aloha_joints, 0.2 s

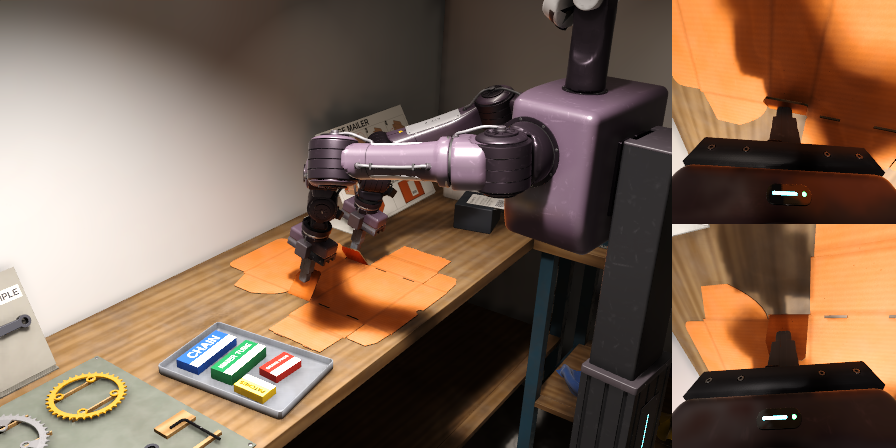R joints 82 1 -111 50 -58 -3 46, 630 -11 905, 25 3 -97, -96 -12 -25, 0. L joints 85 30 -112 74 -56 -10 52, 605 190 903, 25 3 -97, -96 -12 -25, 0. Torso joints 832. Base. Camera -602 1311 1770, 64 -65 -41, -71 -70 1
[1.481, 0.516, -1.956, 1.289, -0.977, -0.167, 0.907, 0.00, 1.434, 0.013, -1.945, 0.870, -1.010, -0.058, 0.795, 0.00, 0.832, 0.000, 0.000, 0.000]

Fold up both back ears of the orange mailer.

[1.445, 0.457, -1.965, 1.233, -0.949, -0.173, 0.917, 0.00, 1.390, -0.053, -1.959, 0.780, -0.986, -0.055, 0.782, 0.00, 0.832, 0.000, 0.000, 0.000]
